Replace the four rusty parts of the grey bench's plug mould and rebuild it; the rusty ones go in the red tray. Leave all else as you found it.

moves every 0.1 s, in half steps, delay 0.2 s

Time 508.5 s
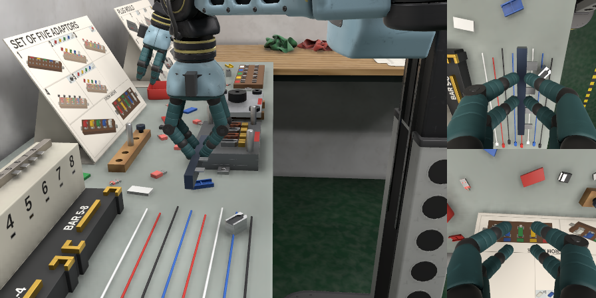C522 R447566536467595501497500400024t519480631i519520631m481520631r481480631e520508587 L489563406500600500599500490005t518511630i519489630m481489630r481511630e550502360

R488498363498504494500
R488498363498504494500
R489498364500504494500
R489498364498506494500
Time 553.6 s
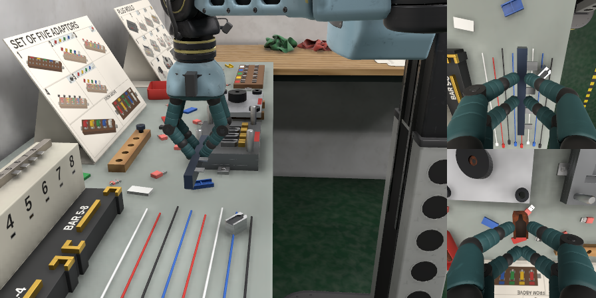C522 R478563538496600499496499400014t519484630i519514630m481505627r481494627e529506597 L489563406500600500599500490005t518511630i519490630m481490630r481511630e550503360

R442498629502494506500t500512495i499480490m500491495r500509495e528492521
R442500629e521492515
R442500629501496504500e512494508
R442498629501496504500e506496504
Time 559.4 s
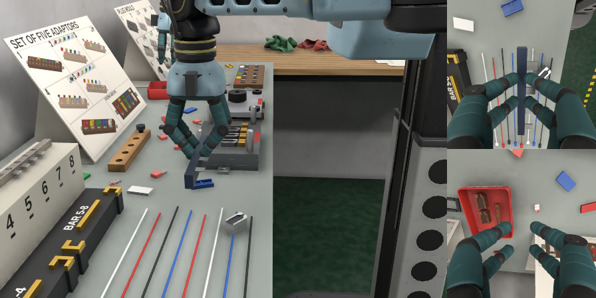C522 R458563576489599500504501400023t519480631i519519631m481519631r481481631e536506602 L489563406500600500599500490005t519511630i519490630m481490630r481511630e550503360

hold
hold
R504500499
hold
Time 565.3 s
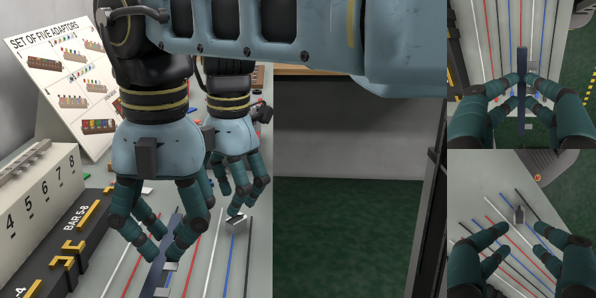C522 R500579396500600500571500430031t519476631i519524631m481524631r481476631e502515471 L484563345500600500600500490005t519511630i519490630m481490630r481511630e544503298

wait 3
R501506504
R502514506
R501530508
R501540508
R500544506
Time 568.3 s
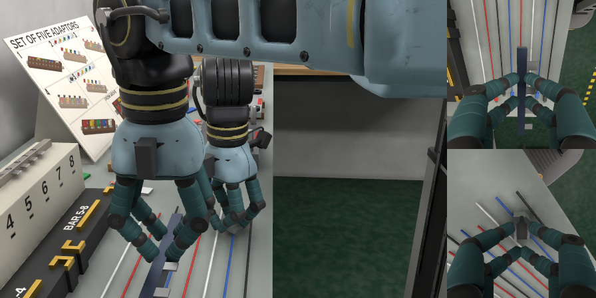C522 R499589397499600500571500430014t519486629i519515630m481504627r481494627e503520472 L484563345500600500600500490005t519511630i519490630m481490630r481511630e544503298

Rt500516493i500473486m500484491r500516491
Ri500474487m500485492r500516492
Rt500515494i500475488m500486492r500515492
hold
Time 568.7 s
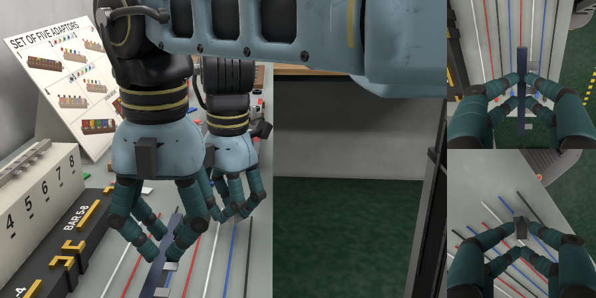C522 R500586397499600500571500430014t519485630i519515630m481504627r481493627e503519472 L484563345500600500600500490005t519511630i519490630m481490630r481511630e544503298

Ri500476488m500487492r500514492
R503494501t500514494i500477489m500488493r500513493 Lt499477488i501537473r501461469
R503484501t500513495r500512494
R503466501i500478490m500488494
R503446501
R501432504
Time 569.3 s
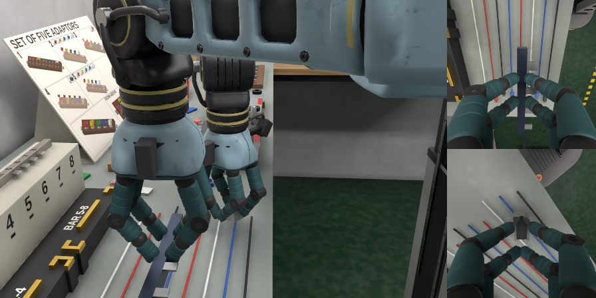C522 R500584397499600500571501430014t519485630i519515630m481504627r481493627e502518473 L484563345500600500600500490005t518511630i519490630m481490630r481511630e544503298

R502422510m500489494
R500422522i500479490r500511494e491462516
R500426537e491462532
R498440555t500512495e492468551
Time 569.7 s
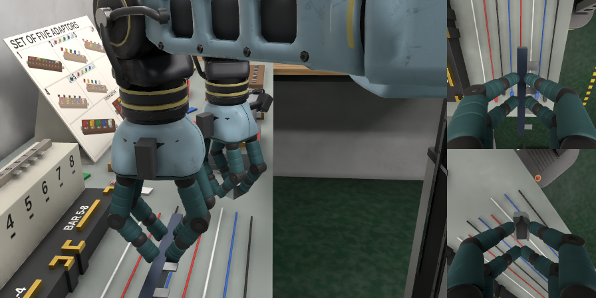C522 R499572398499600500571500430014t519485630i519515630m481504627r481493627e501513475 L484563345500600500600500490005t518511630i519490630m481490630r481511630e544503298

R498456570
R498472570
R500486558501500497500
R500494539
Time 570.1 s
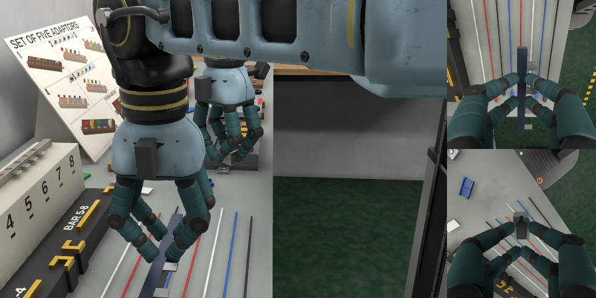C522 R499563408499600500571500430014t519485630i519515630m481504627r481493627e500508484 L484563345500600500600500490005t518511630i519490630m481490630r481511630e544503298

hold
hold
hold
hold
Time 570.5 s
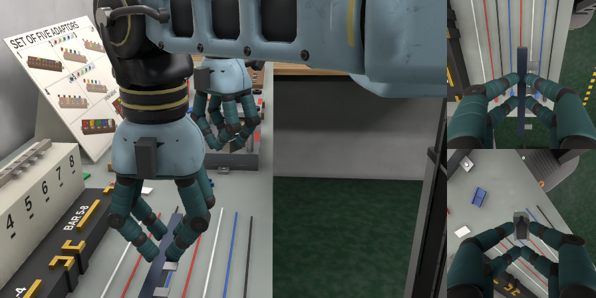C522 R498563412500600500571500430014t519485630i519515630m481504627r481493627e500508489 L484563345500600500600500490005t518511630i519490630m481490630r481511630e545503298

hold
B501495500
B503483500
B506468500
B508456501
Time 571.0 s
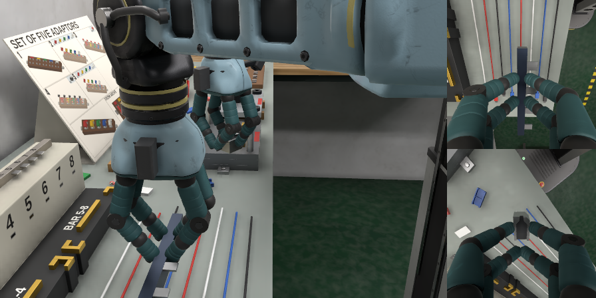C522 R498563413500600501571500430014t519485630i519515630m481504627r481493627e500508492 L484563345500600501600500490005t518511630i519490630m481490630r481511630e544503301

B509451501
B508456500
B505469500
B502486500
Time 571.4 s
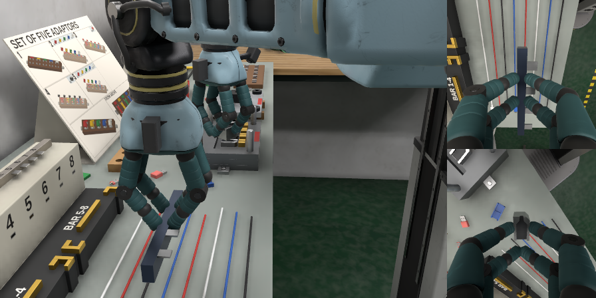C522 R497563433500600500571500430014t519485630i519515630m481504627r481493627e498508511 L482562365500600500600500490005t518511630i519490630m481490630r481511630e542503320

hold
hold
hold
hold
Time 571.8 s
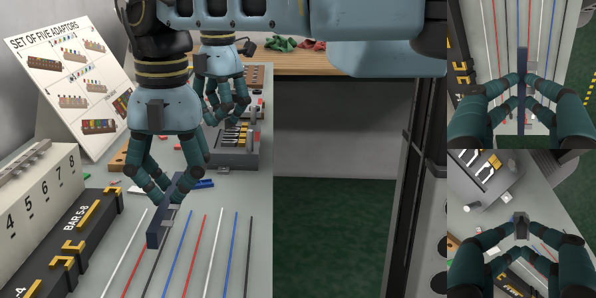C522 R497563437500600500571500430014t519485630i519515630m481504627r481493627e498508513 L482563370500600500600500490005t518511630i519490630m481490630r481511630e543503323

hold
L503494507
hold
hold
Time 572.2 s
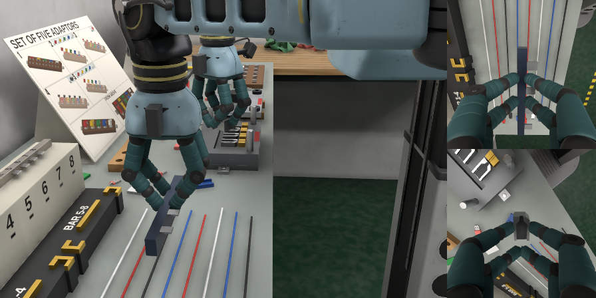C522 R496563438500600500571500430014t519485630i519515630m481504627r481493627e498508514 L482563370500600500600500490005t518511630i519490630m481490630r481511630e543503323

hold
hold
hold
R503498512500504500500
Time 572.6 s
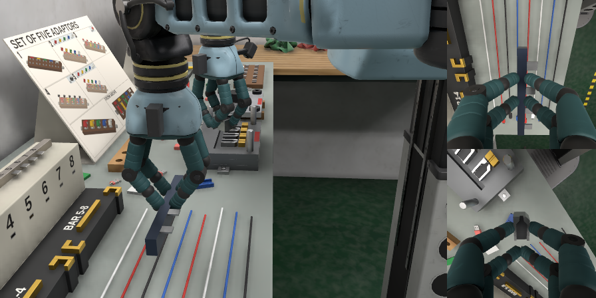C522 R496563437500600500571500430014t519485630i519515630m481504627r481493627e498508514 L482563369500600500600500490005t518511630i519490630m481490630r481511630e543503323

R505498524500510500500
R506498547499520503500
R506498569499530503500
R506498590498538505500
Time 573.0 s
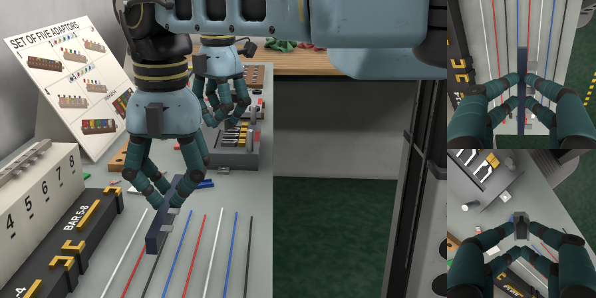C522 R497563439500600500569500428014t519485630i519515630m481504627r481493627e498508517 L482563370500600500600500490005t518511630i519490630m481490630r481511630e543503323

R508498600500544504500
R508500607500546504500
R508500607500548504500
R508500607500548504500
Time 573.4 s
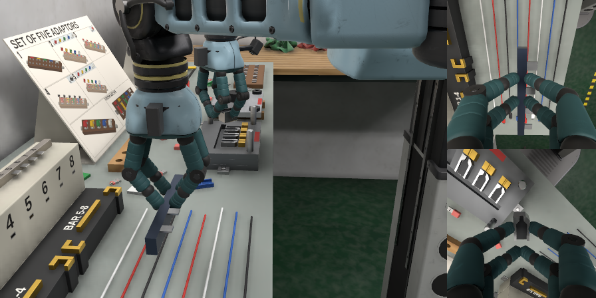C522 R497563454497600499552501414014t519485630i519515630m481504627r481493627e502509533 L482563370500600500600500490005t518511630i519490630m481490630r481511630e543503323

R508498607500548504500
R508498607500548504500e566490599
R508500607499548503500
R508508605499546503500
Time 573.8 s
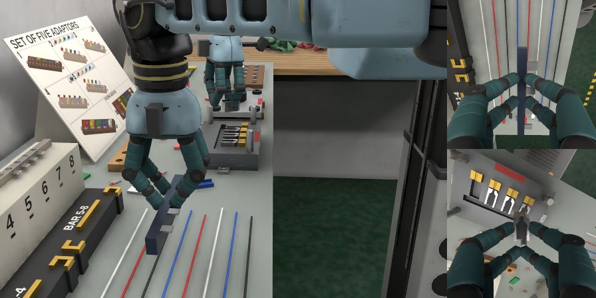C522 R498563471494600499526501403014t519485630i519515630m481504627r481493627e512509550 L482563370500600500600500490005t518511630i519490630m481490630r481511630e543503323

R507516598499544503500
R507532581500534504500
R507546560501526504500
R505558535501516502500
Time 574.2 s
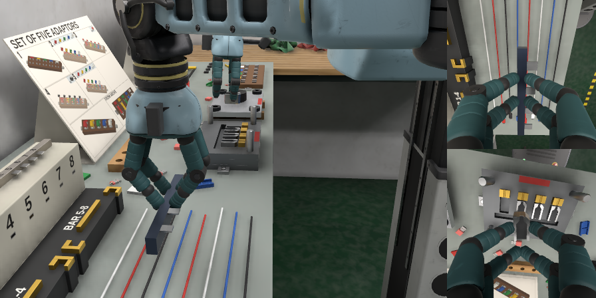C522 R499564488492600500500500400014t519485630i519515630m481504627r481493627e525508563 L482563370500600500600500490005t518511630i519490630m481490630r481511630e543503323

R503560518
R501552508
R501540504
R503522503
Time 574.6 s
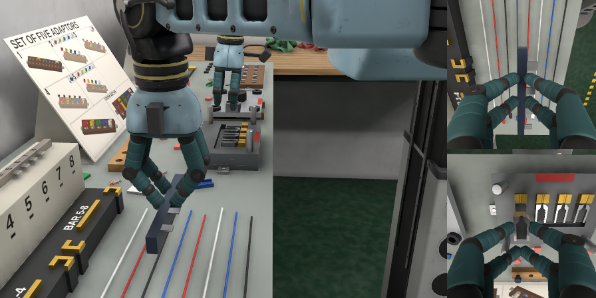C522 R499574494491600501491500400014t519485630i519515630m481504627r481493627e529512566 L482563370500600500600500490005t518511630i519490630m481490630r481511630e543503323

hold
hold
Lt501477488
hold
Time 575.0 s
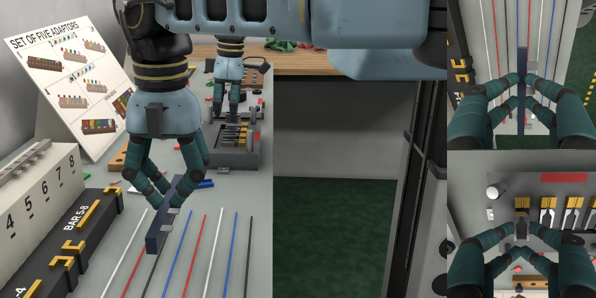C522 R499578495491600501491500400014t519485630i519515630m481504627r481493627e530513566 L482563370500600500600500490005t518511630i519490630m481490630r481511630e543503323

hold
hold
hold
R502500499
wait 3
R502502499500502500500
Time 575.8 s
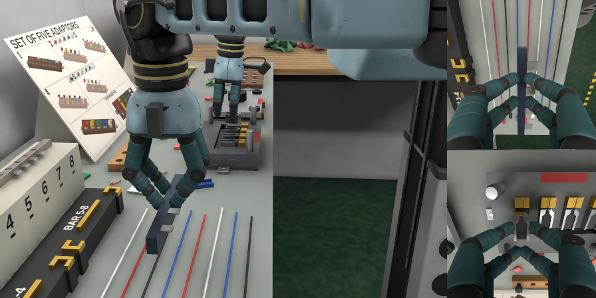C522 R499578494491600501491500400014t519485630i519515630m481504627r481493627e529514565 L482563370500600500600500490005t519511630i519490630m481490630r481511630e543503323

R502504499
R502508499
R503512501
R503514501
R504512500
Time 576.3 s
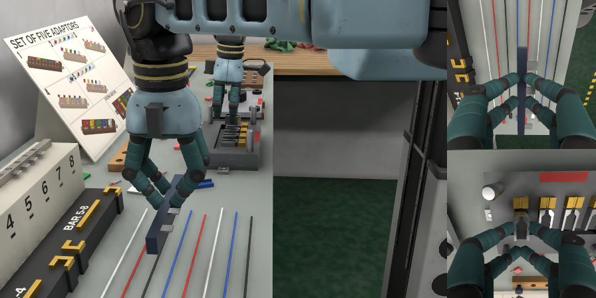C522 R499579494491600501490500401014t519485630i519515630m481504627r481493627e529514565 L482563370500600500600500490005t519511630i519490630m481490630r481511630e543503323

R504508500
hold
R505502502
hold
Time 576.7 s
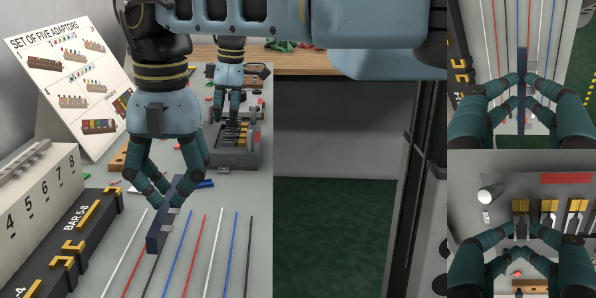C522 R499581494491600501490500401014t519485630i519515630m481504627r481493627e529515565 L482563370500600500600500490005t519511630i519490630m481490630r481511630e543503323

R507504501
R504506500t500512496i500478490
R503508501
R500508500
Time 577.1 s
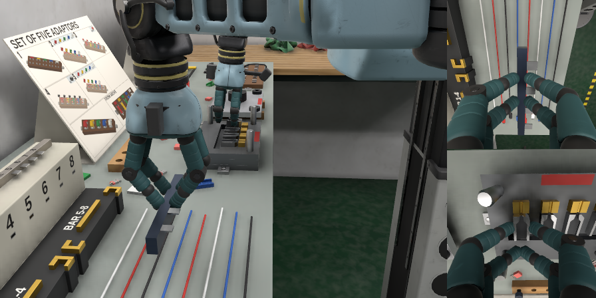C522 R500582494491600501490500401014t518485630i519515630m481504627r481493627e529515565 L482563370500600500600500490005t519511630i519490630m481490630r481511630e543503323

R498506501
R498502501i500480491m500490495r500510495
Rt500512496i500481492m500491496r500509496
Rt500511496i500482492m500492496
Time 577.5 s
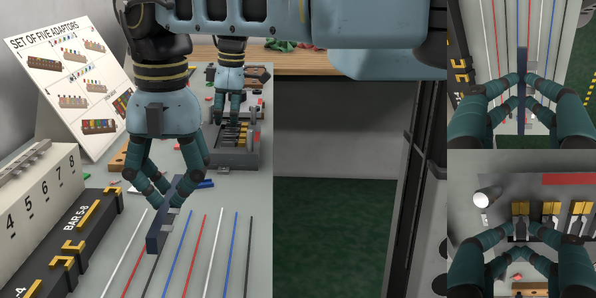C522 R499583494491600501490500401014t519484630i519515630m481504627r481493627e529516565 L482563370500600500600500490005t519511630i519490630m481490630r481511630e543503323

Rr500508496
R501500502t500510496i500483492m500493496
Rt500510497i500484493r500507497
Rm500494497
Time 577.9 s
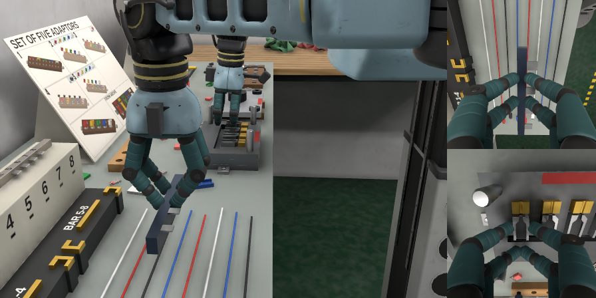C522 R499583494491600501490500401015t519484630i519515630m481504628r481493628e529516565 L482563370500600500600500490005t519511630i519490630m481490630r481511630e543503323

Rt500505499i500492497m500497499r500503499 L502496506
Rt500500499i500499500m500499500r500500499 L504496516
Rt500498500i500502500m500502500r500498500 L507496534
L510498556
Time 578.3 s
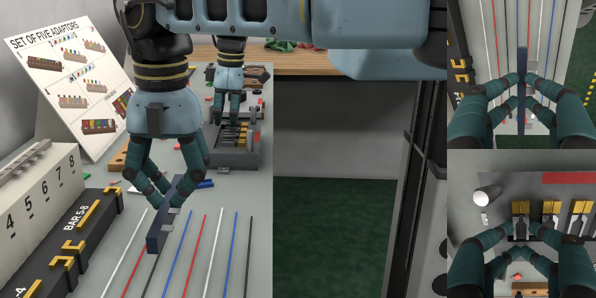C522 R499583494491600501490500401016t519484631i519516631m481505628r481492628e529516565 L482563370500600500600500490005t519511630i519490630m481490630r481511630e542503323

R503494501 L513498581
R503486501 L516498604
R503468501e499482503 L517496618
R503446501e500474506 L518496626
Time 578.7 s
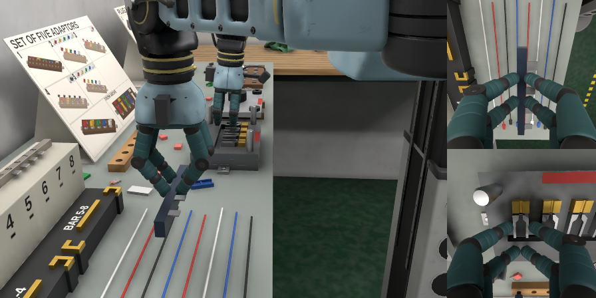C522 R499582494491600501490500401019t519482631i519517630m481507628r481491628e529515565 L483563382500600500600500490005t519511630i519490630m481490630r481511630e535505325

R500430506t500501500m500507502r500496501e503466507 L519496628
R503424512m500509502r500494502 L520496630
R501432530499500498500t500489501i500512501m500521503r500482503 L520496630
R500446554t500481500i500519500m500525502r500476502 L519496628e400512588
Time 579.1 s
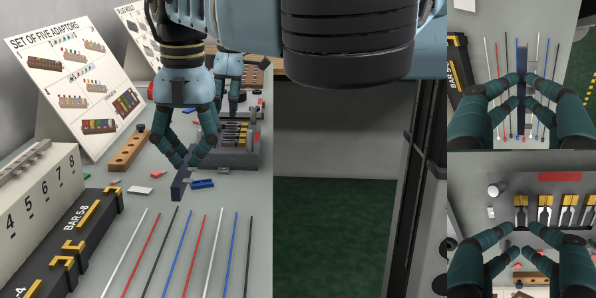C522 R499572495491600501490500401018t519483631i519517630m481511629r481488629e530511566 L486563403500600500600500490005t519511630i519490630m481490630r481511630e517508334

R502466585500500496500t500483500i500517500 L519496628
R506482612500500494500i500511500 L519496628
R516494630500500494500r500494500 L522496629
R524498639500500494500 L522496629
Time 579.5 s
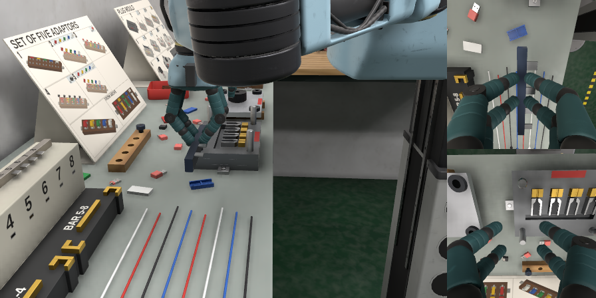C522 R499565507493600500490500401053t519465631i519534631m481533631r481467631e541507572 L489563425500600500600500490005t519511630i519490630m481490630r481511630e501510350

R531500641500500494500 L521498627
R533500640501500493500 L518498626
R531500632501500493500 L518498626e466500626
R529500620501500493500 L518496626e477496630
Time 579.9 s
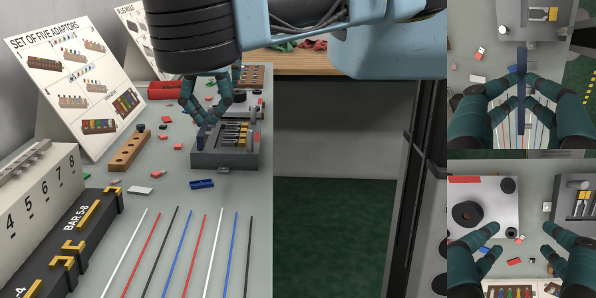C522 R503565530497600499490499400055t519464631i519535631m481535631r481464631e565504577 L492563447500600499600500490005t519511630i519490630m481490630r481511630e490512371

R523508594 L518496626e487492628
R516522567 L518498624
R511530539 L516504614
R507532519 L514514600
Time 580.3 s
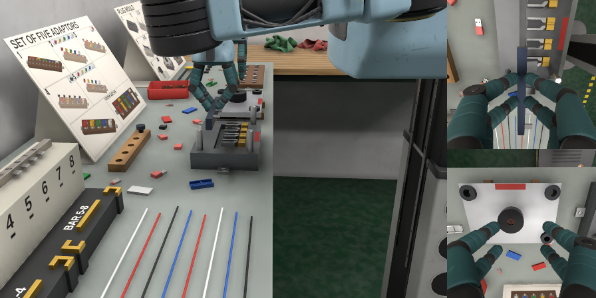C522 R506567548499600499490499400055t519464631i519535631m481535631r481464631e577501576 L494563468500600499600500490005t519511630i519490630m481490630r481511630e487512393

R504524505502500499500 L512526577
R501514497 L508536553
L505544533
L502550516
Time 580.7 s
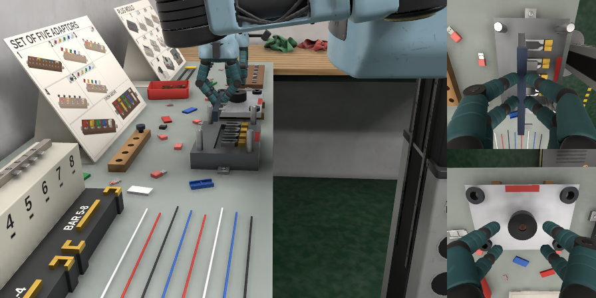C522 R507571551500600499490499400055t519464631i519535631m481535631r481464631e578501576 L496567484500600499600500490005t519511630i519490630m481490630r481511630e489513407

L501548508
L501540502
R504498499 L502526499
L501514497
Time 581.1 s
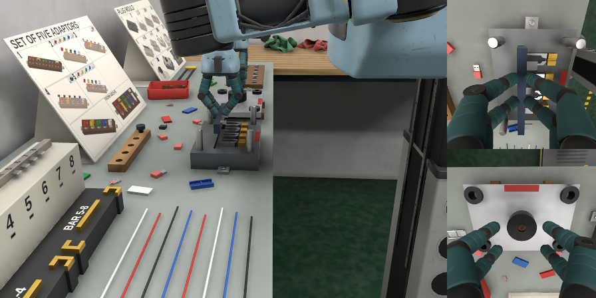C522 R507572551500600500490500400055t519464631i519535631m481535631r481464631e577501576 L497575486500600500600500490005t519511630i519490630m481490630r481511630e491517410

hold
hold
hold
hold
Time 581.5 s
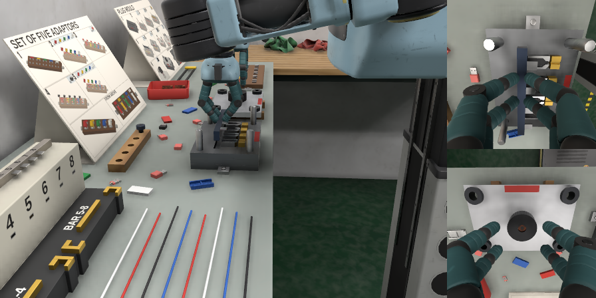C522 R507572551500600500490500400055t519464631i519535631m481535631r481464631e578501576 L496577486500600500600500490005t519511630i519490630m481490630r481511630e491518410

hold
R501498497 L502496495
R500498496 L501496493
hold
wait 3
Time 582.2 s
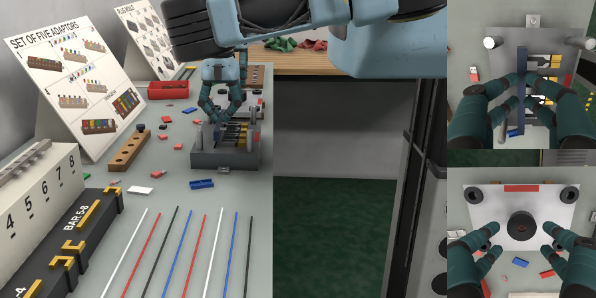C522 R507572551500600500490500400055t519464631i519535631m481535631r481464631e577501576 L496577486500600500600500490005t519511630i519490630m481490630r481511630e491518409

L503504497
L503510497
L503516497
L501518497
L503520497
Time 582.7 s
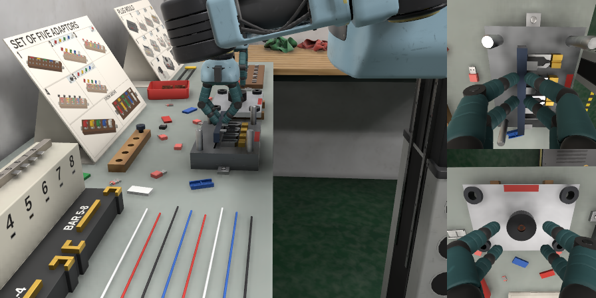C522 R507572550500600500490500400055t519464631i519535631m481535631r481464631e577501576 L496579486500600500600500490005t519511630i519490630m481490630r481511630e491519409

L503520497
L503518497
L503516497
L501510497
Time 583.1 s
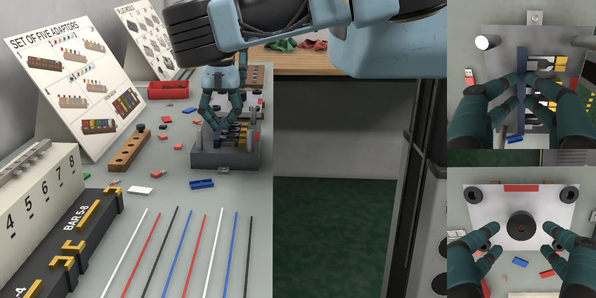C522 R507572551500600500490500400055t519464631i519535631m481535631r481464631e577501576 L496582485500600500600500490005t519511630i519490630m481490630r481511630e492521409

hold
hold
hold
R503504497
R503514497
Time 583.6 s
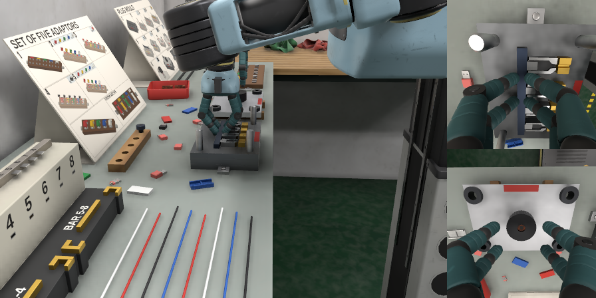C522 R507572550500600500490500400055t519464631i519535631m481535631r481464631e577501576 L496584485500600500600500490005t519511630i519490630m481490630r481511630e492521409

R503526497
R503538497
R503544497500502500500
R503542497
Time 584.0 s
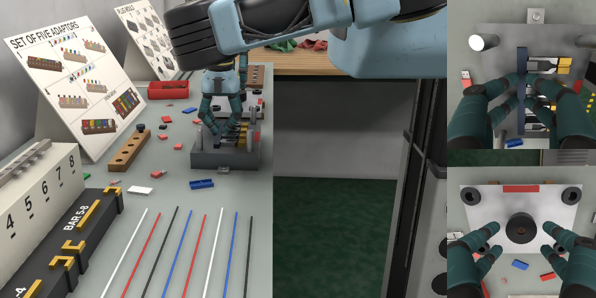C522 R507576550500600500490500400055t519464631i519535631m481535631r481464631e576502577 L496584485500600500600500490005t519511630i519490630m481490630r481511630e492521409

R503536497
R502526499
R502514499
hold
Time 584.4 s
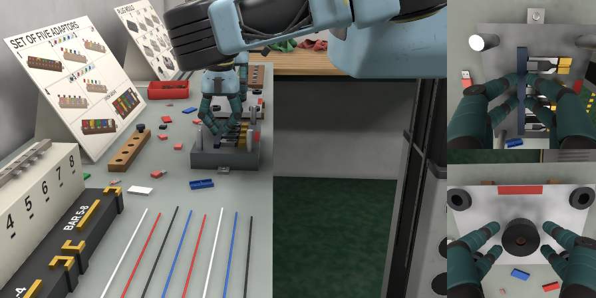C522 R507582550500600500489500401055t519464631i519535631m481535631r481464631e574502577 L496584485500600500600500490005t519511630i519490630m481490630r481511630e492521409

hold
Rt500506500i500494500m500494500r500506500
Rt500512500i500488500m500488500r500512500
Rt500512500i500488500m500488500r500512500
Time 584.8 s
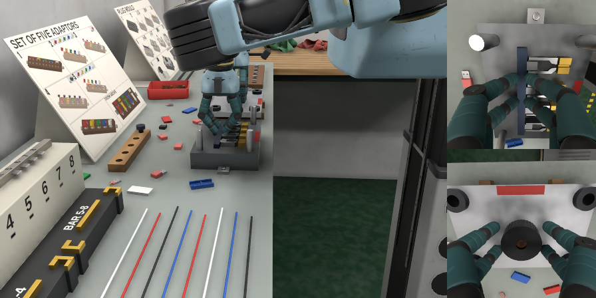C522 R507583550500600500489500401054t519465631i519535631m481535631r481465631e574502577 L496584485500600500600500490005t519511630i519490630m481490630r481511630e492521409

Rt500503499i500495499m500495499r500505499
Rt500511497i500482495m500482495r500518495
Rt500522492i500467486m500467486r500533486
Rt500529488i500459478m500458478r500542478
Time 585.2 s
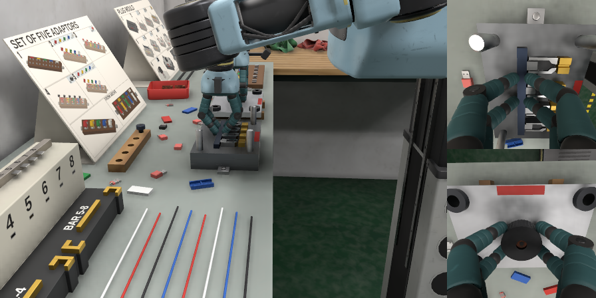C522 R507583550500600500489500401035t519474630i519526631m481526631r481474631e574502577 L496584485500600500600500490005t519511630i519490630m481490630r481511630e492521409

R503490497
R503484497
R503476497t499526489
R501470497
hold
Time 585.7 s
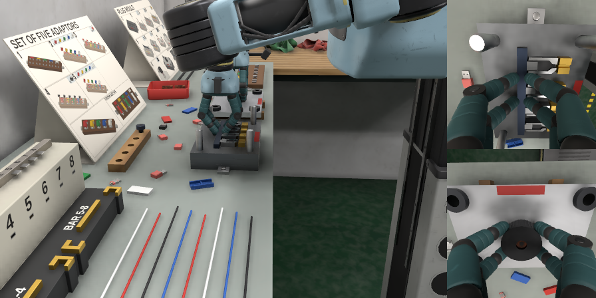C522 R507583550500600499489499401031t520477630i519524631m481524630r481476630e575502577 L496584486500600500600500490005t519511630i519490630m481490630r481511630e492521409

R501480497
R501476497
hold
hold
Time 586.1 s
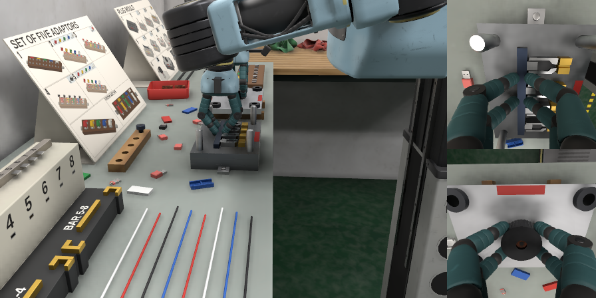C522 R507581550500600499489500401031t519477630i519524631m481524630r481476630e575502577 L496584486500600500600500490005t519511630i519490630m481490630r481511630e492521409

hold
hold
L503500497t500488494i500520489m500522488r500477487
Lt501500500i500499500m500499500r500499500
Lt500502500i500498500m500498500r500502500
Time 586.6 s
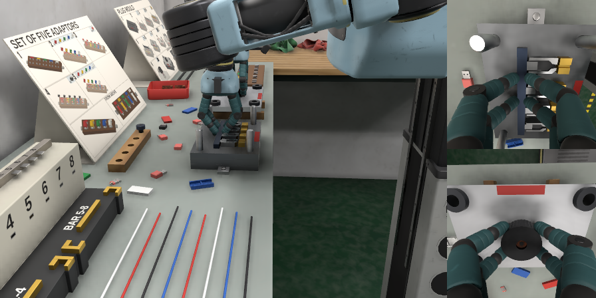C522 R507579551500600499489500401031t519477630i519524631m481524630r481476630e575502577 L496584486500600500600500490005t519511630i519489630m481489630r481511630e492521409

Lt500504500i500496500m500496500r500504500
Lt500506500i500495500m500495500r500506500
Lt500507500i500494500m500494500r500507500
Lt500507501i500493501m500494501r500507501
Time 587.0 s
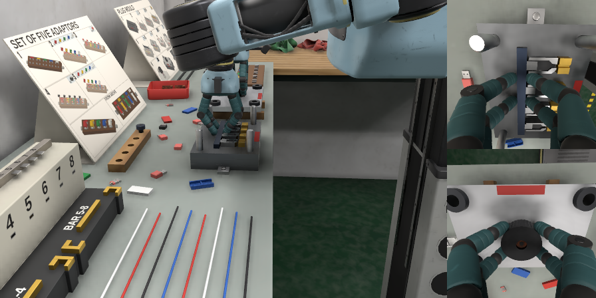C522 R507579551500600499489500401031t519477630i519524631m481524630r481476630e575502577 L496584485500600500600500490013t519514630i519486630m481486630r481514630e492521409

Lt500506501i500494501m500495501r500506501
Li500495501m500496501r500505501
Lt500502500i500498500m500499500r500502500
L504500499t500496499i500507498m500507498r500493498
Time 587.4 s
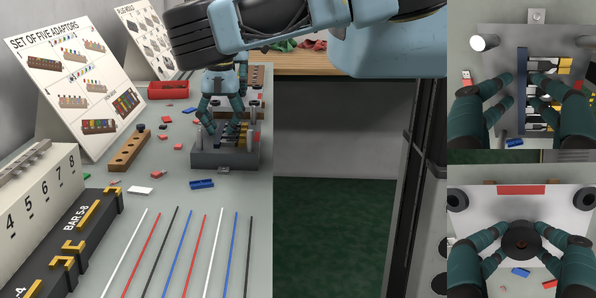C522 R507579551500600500489500401031t519477630i519524631m481524630r481476630e575502577 L496584485500600500600500490025t519521631i519480631m481480631r481520631e492521409

Lt500489497i500516495m500516495r500484495
L503494497t500483494i500525490m500524490r500475490
L503486497t500487495i500519492m500519492r500481492
L503468497t500507503i500491503m500491503r500508503e495480504
L503448497t500509503i500488503m500489503r500509503
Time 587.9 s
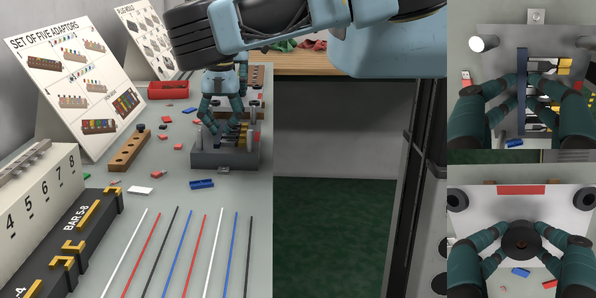C522 R507579551500600499489500401031t519477630i519524631m481524630r481476630e575502577 L496584486500600500600500490007t519513629i519489628m481489629r481512629e492521409

L501430493500504500500t500509503i500487504m500487503r500510503
L497426488500506500500t500503501i500494502m500494501r500505501
R503484497 L489424478500512500500t500510500i500489500m500489500r500511500
R502476495 L480430467500520500500t500514499i500486499m500486499r500515499
